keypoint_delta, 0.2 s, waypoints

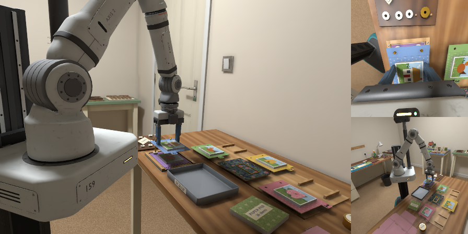R -17 286 855, 0 100 1, 88 0 48, 73. Base. Camera 363, 1 22 98, 100 -4 0

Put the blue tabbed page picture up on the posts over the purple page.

R500500500508500504493501496 B500500500
